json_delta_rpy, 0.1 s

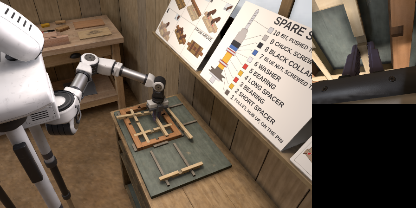R 711 130 836, -9 -4 -100, 100 -4 -9, 16. Base. Camera 271 -795 1770, 33 70 -63, 90 -43 0

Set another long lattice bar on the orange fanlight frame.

{"arm": {"position": {"x": 0.2, "y": 0.1, "z": 5.5}, "grip": 0.00}}
